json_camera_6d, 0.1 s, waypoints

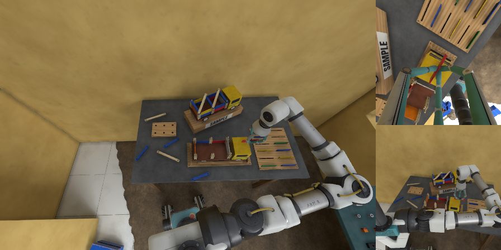R 352 90 901, 1 48 88, 2 88 -48, 1, tips 0 -8 199, 5 4 199, -4 3 199. Base. Camera 1816, -1 -50 -87
{"arm": {"position": [0.352, 0.090, 0.901], "rotation": [1.000, -0.028, 0.000, 0.024, 0.878, -0.479], "gripper": 0.001, "thumb": [0.000, -0.008, 0.199], "index": [0.005, 0.004, 0.199], "middle": [-0.004, 0.003, 0.199]}, "base": [0.000, 0.000, 0.000]}

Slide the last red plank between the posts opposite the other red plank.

{"arm": {"position": [0.266, 0.117, 0.880], "rotation": [0.999, -0.034, 0.008, 0.033, 0.869, -0.493], "gripper": 0.000, "thumb": [0.000, 0.004, 0.195], "index": [-0.005, -0.003, 0.194], "middle": [0.006, -0.007, 0.193]}, "base": [0.000, -0.001, 0.000]}
